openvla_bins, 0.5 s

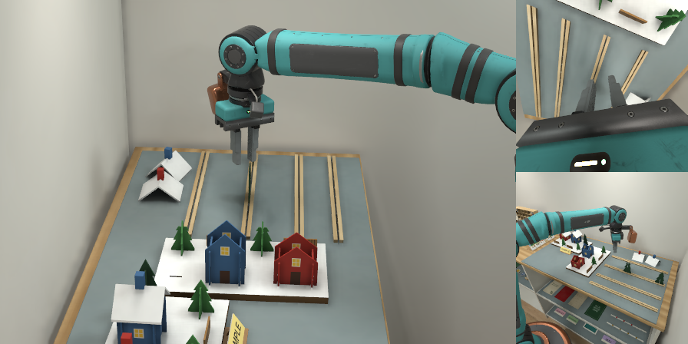R -28 -32 1742, -2 90 43, -87 19 -45, 24. Base. Camera 893, 2 -90 -44

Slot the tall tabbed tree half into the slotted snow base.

135 116 189 127 189 158 56 128 128 128
